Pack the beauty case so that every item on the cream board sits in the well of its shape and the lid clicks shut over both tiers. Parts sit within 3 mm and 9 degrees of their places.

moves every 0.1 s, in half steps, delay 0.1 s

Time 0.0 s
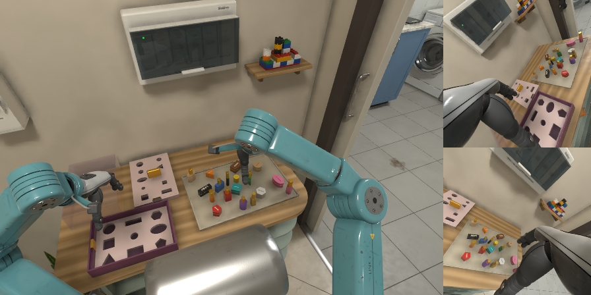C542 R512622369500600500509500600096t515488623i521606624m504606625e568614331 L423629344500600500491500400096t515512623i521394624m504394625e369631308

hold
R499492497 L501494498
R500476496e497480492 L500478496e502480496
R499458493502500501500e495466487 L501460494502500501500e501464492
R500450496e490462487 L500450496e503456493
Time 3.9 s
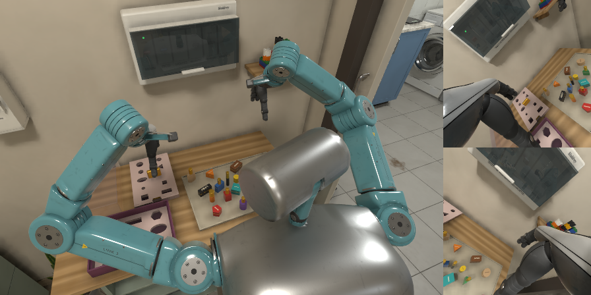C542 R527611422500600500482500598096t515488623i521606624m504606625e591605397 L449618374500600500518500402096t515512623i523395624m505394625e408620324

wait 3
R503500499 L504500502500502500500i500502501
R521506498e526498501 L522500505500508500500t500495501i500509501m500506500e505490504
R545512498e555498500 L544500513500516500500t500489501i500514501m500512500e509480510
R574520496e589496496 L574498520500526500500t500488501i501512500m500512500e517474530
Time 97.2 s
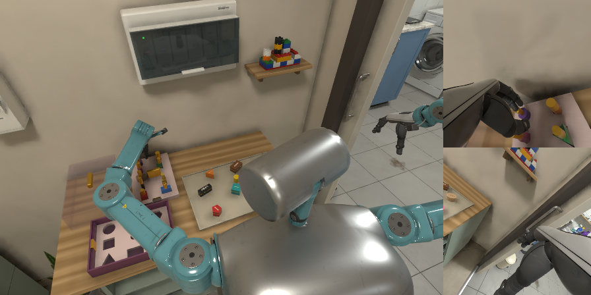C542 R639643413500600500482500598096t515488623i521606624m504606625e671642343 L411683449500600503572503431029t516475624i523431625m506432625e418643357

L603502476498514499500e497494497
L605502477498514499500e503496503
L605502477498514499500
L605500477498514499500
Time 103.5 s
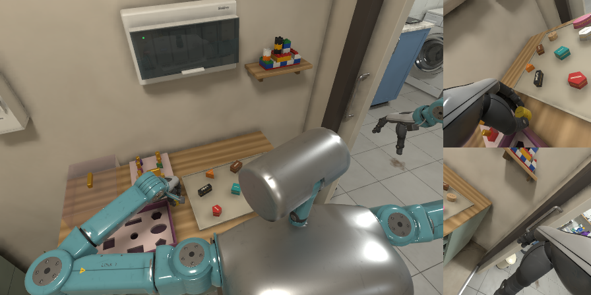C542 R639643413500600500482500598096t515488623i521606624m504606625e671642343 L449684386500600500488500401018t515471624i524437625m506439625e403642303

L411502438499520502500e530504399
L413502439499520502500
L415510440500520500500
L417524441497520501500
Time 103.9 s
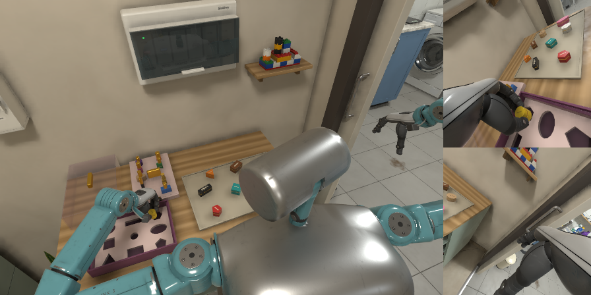C542 R639643413500600500482500598096t515488623i521606624m504606625e672642343 L428684372500600501472501404018t515471624i524437625m506439625e411643277

L432536452499516502500
L457546470499510502500
L479538484499506502500
L494520495
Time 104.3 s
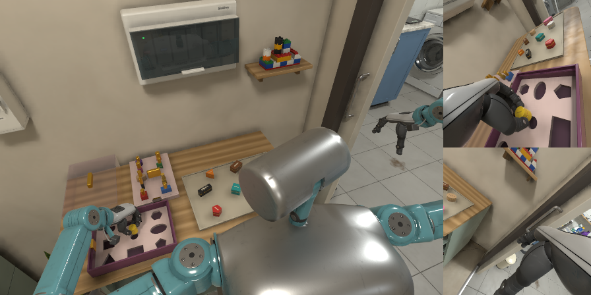C542 R639643413500600500482500598096t515488623i521606624m504606625e672642343 L416691363500600501463501407018t515471624i524437625m506439625e413643271

L500506500
hold
L500500500
hold
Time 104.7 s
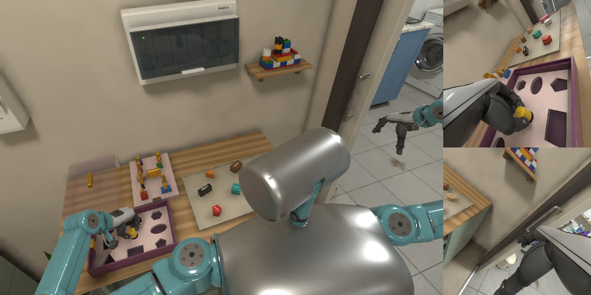C542 R639643413500600500482500598096t515488623i521606624m504606625e672642343 L415693363500600500462500408018t515471624i524437625m506439625e414643271

L500500500
L499504502
L500510504501500503500
L500512504503500503500
L500510500
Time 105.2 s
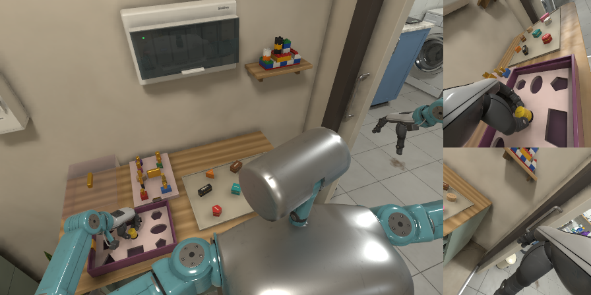C542 R639643413500600500482500598096t515488623i521606624m504606625e672642343 L415695363498600501462500408018t515471624i524437625m506439625e413643271

L500510500e502508496
L500512500
L500512500
L500512500
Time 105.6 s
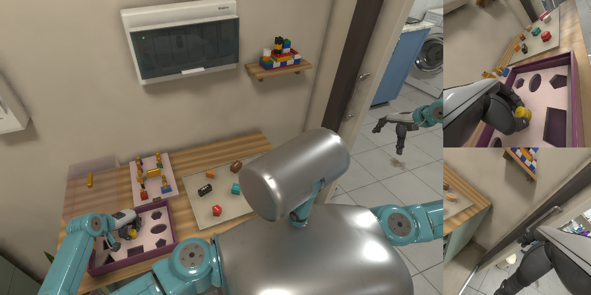C542 R639643413500600500482500598096t515488623i521606624m504606625e671642343 L415697363498600502462501408018t515471624i524437625m506439625e414644271

L500510500
hold
hold
hold
Lt500495499i500502500m500503499
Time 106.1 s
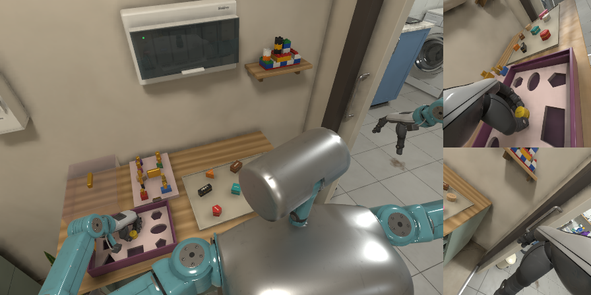C542 R639643413500600500482500598096t515488623i521606624m504606625e671642343 L415699363498600501462501408018t515471624i524437625m506439625e414644271

Lt500501500i500501500m500501500
Li500499500m500499500
Lt500501500i500498500m500498500
Lt500502500i500497500m500497500
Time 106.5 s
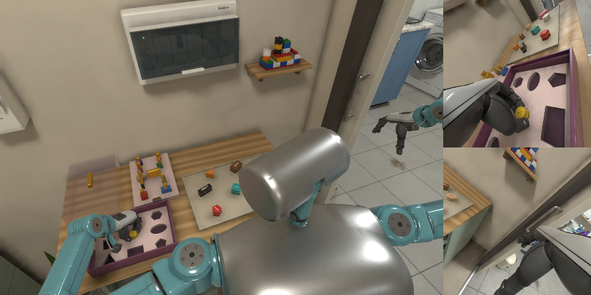C542 R639643413500600500482500598096t515488623i521606624m504606625e671642343 L415699363498600501462501408021t515473624i524436625m506438626e414644271

Lt500503500i500497500m500497500
Lt500508500i500493500m500491500
Lt500508500
Lt500507500
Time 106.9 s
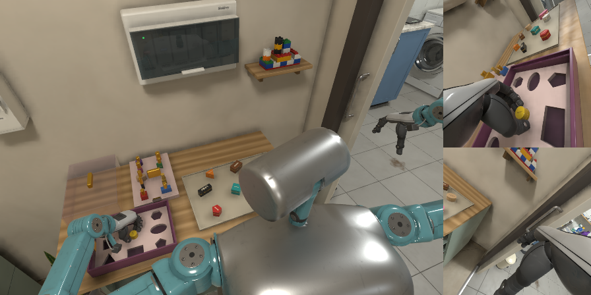C542 R639643413500600500482500598096t515488623i521606624m504606625e671642343 L415699363498600501462501408034t515479624i524429625m506430626e414644271

Lt500503500
Lt500499500
L499498497
L504486500t500498500
L514462508t500498500
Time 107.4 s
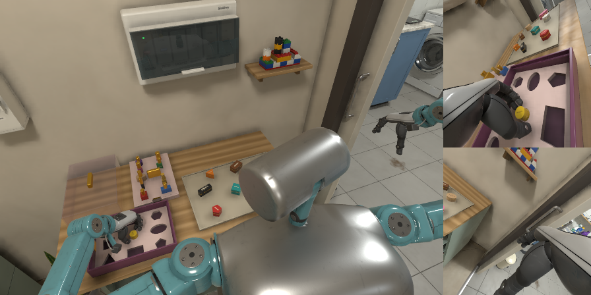C542 R639643413500600500482500598096t515488623i521606624m504606625e671642343 L415699363498600501462501408037t515481624i524428625m506428626e414644271

L538450523t500498500
L568458539498498499500
L590476549
L598490555500498500500
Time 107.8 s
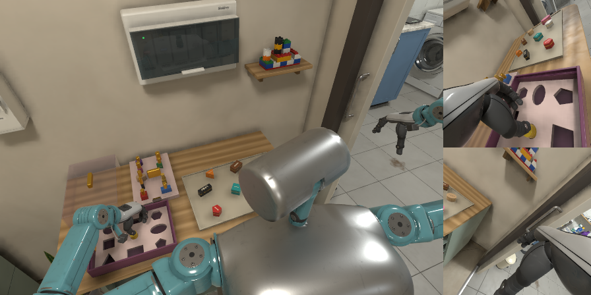C542 R639643413500600500482500598096t515488623i521606624m504606625e671642343 L423690368498600501462500407035t515479624i524428625m506428626e412642275

L600496556501498498500
L603500555501496498500
L603500555
L603500555501498498500
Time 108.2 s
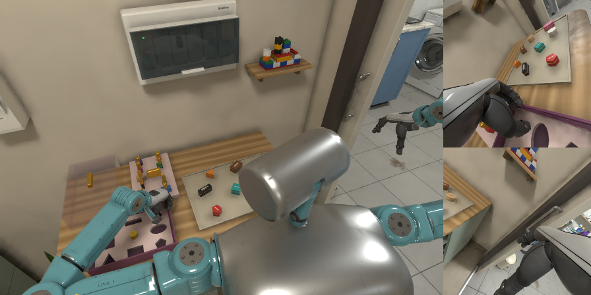C542 R639643413500600500482500598096t515488623i521606624m504606625e671642343 L444689379498600500464500407035t515478624i524428625m506428626e405642292

L601500554501498498500
L602500552501498498500e506504639
L602500552501496498500e519498640
L602498552
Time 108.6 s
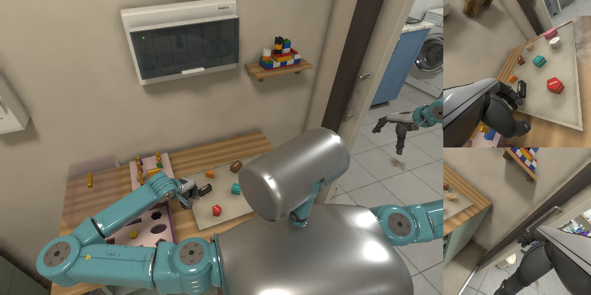C542 R639643413500600500482500598096t515488623i521606624m504606625e671642343 L466689391499600500465500406035t515478624i524428625m506428626e403644319

L602500550
L604500551501498498500
L604500551e571500621
L602502550500498500500e578496609
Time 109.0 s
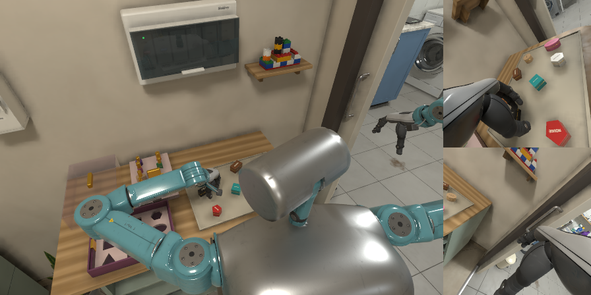C542 R639643413500600500482500598096t515488623i521606624m504606625e672642343 L487689402499600500467500406035t515478624i524428625m506428626e413645348

L590508545500498500500
L569518531501498498500
L540524518
L516516507
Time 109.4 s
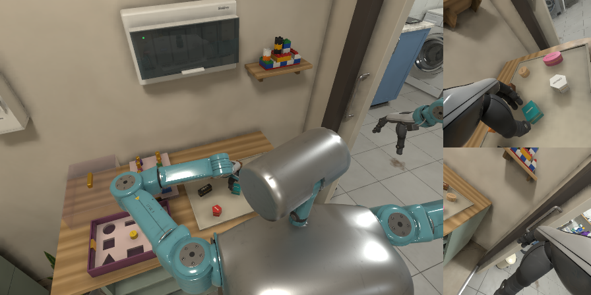C542 R639643413500600500482500598096t515488623i521606624m504606625e671642343 L506691411499600500469500405035t515478624i524428625m506428626e428645367

hold
hold
hold
hold
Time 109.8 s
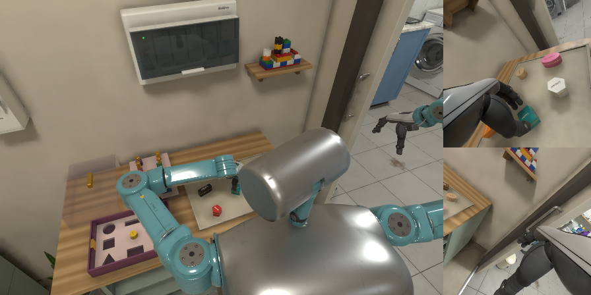C542 R639643413500600500482500598096t515488623i521606624m504606625e671642343 L509693411500600500469500405035t515478624i524428625m506428626e430647369

hold
L498500499
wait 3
Lt500505500i500495500m500495500
L499504502t500506500i500494500m500494500
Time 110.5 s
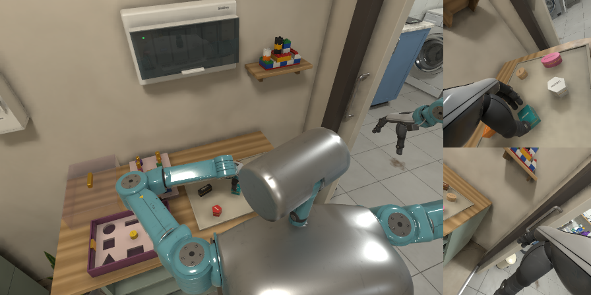C542 R639643413500600500482500598096t515488623i521606624m504606625e671642343 L508693411500600500469500405036t515479624i524428625m506428626e429647369

L499514502
L500524500500498500500
L500526500
L500524500
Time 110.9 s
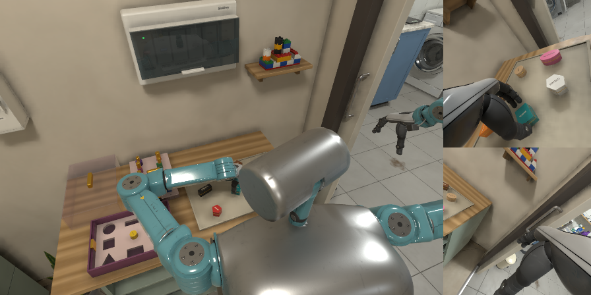C542 R639643413500600500482500598096t515488623i521606624m504606625e671642343 L508697412500600500470500405047t515484624i524422626m506422626e430649369

L500516500
hold
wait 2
Lt500494500i500505500m500506500
hold
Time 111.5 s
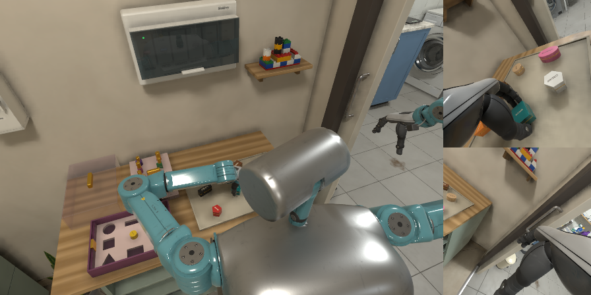C542 R639643413500600500482500598096t515488623i521606624m504606625e671642343 L508699412500600500470500405047t515484624i524422626m506422626e430650368

Lt500494500i500506500m500506500
Lt500496500i500506500m500506500
Lt500496500i500506500m500506500
Lt500500499i500501500m500502499
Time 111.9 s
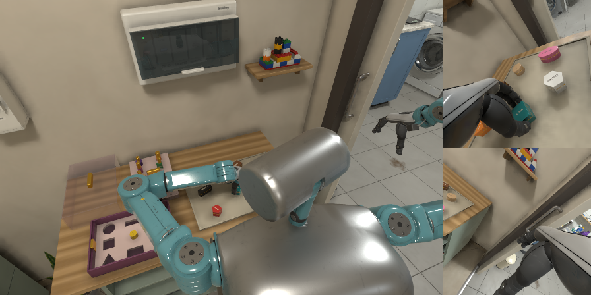C542 R639643413500600500482500598096t515488623i521606624m504606625e671642343 L508699412500600500470500405033t515478625i524430626m506430626e430650368

Lt500495499i499501499m500502498
Lt501490498i499503499m500503498
Lt501488498i499504499m500505499
hold
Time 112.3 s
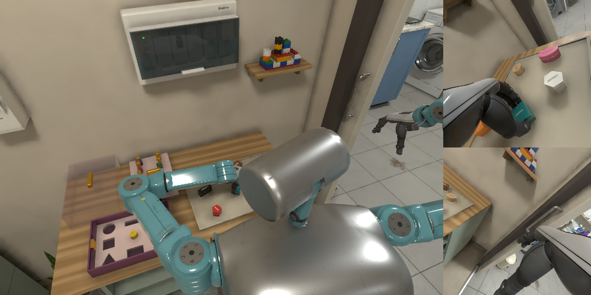C542 R639643413500600500482500598096t515488623i521606624m504606625e671642343 L508699412500600500470500405032t515477624i524430625m507430625e430650368

Li500505499
L500498500t500490498m500506498
L500496500
L500492500
